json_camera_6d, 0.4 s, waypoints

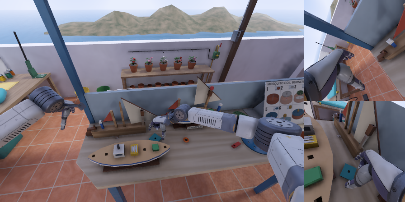R 26 189 716, -18 89 43, -75 -41 52, 59, tips 15 -4 124, 15 97 126, 6 44 74, -10 40 66, -21 39 60. L -423 88 613, -32 78 54, 15 60 -79, 96, tips 15 12 123, 21 -106 124, 4 -106 125, -13 -107 122, -28 -104 102. Base. Camera 642, 0 -79 -61
{"right": {"position": [0.026, 0.189, 0.716], "rotation": [-0.636, 0.223, -0.739, -0.749, -0.406, 0.523], "gripper": 0.059, "thumb": [0.015, -0.004, 0.124], "index": [0.015, 0.097, 0.126], "middle": [0.006, 0.044, 0.074], "ring": [-0.010, 0.040, 0.066], "little": [-0.021, 0.039, 0.060]}, "left": {"position": [-0.423, 0.088, 0.613], "rotation": [0.937, 0.168, 0.307, 0.150, 0.601, -0.785], "gripper": 0.096, "thumb": [0.015, 0.012, 0.123], "index": [0.021, -0.106, 0.124], "middle": [0.004, -0.106, 0.125], "ring": [-0.013, -0.107, 0.122], "little": [-0.028, -0.104, 0.102]}, "base": [0.000, 0.000, 0.000]}

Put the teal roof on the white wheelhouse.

{"right": {"position": [0.025, 0.197, 0.720], "rotation": [-0.637, 0.224, -0.737, -0.749, -0.407, 0.523], "gripper": 0.053, "thumb": [0.015, 0.001, 0.124], "index": [0.015, 0.093, 0.126], "middle": [0.006, 0.044, 0.073], "ring": [-0.010, 0.040, 0.065], "little": [-0.021, 0.039, 0.060]}, "left": {"position": [-0.423, 0.087, 0.613], "rotation": [0.937, 0.168, 0.307, 0.150, 0.600, -0.786], "gripper": 0.096, "thumb": [0.015, 0.012, 0.123], "index": [0.021, -0.106, 0.124], "middle": [0.004, -0.106, 0.125], "ring": [-0.013, -0.107, 0.122], "little": [-0.028, -0.104, 0.102]}, "base": [0.000, 0.000, 0.000]}
